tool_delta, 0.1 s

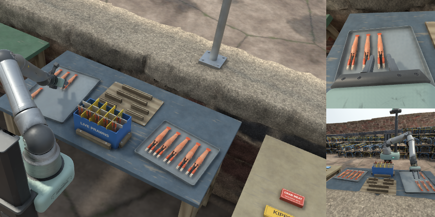R -439 1340 1644, 26 64 72, 94 0 -33, 36. Base. Camera 1401, 7 67 74, 99 -11 0

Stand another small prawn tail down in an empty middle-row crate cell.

R493500506 B500500500
